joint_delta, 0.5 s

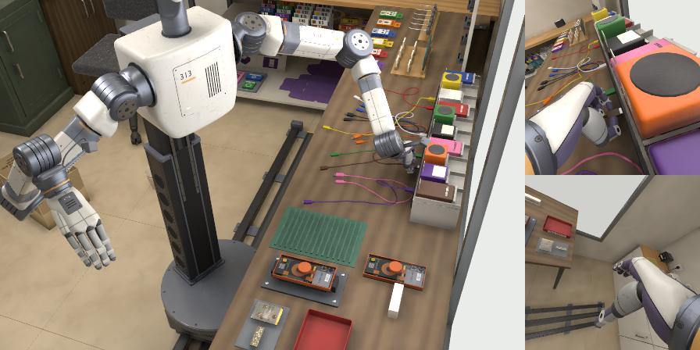R joints -14 59 56 126 75 -102 9, 359 -479 372, 0 0 -100, 100 0 0, 96, tips 15 -12 123, 21 106 124, 4 106 125, -13 107 122, -28 104 102. L joints 60 58 -98 81 43 -85 168, 490 532 27, 27 21 -94, 51 -86 -4, 4, tips 17 -33 106, 18 -59 108, 7 -45 63, -10 -43 56, -21 -42 51. Torso joints 788. Base. Camera 1218 -695 1237, -58 47 -66, 67 74 -6

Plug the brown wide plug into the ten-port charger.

R500502496499499502502500 L502485506467509502487496t503479488i504521486m500500501r500500500l500500500 B500500500
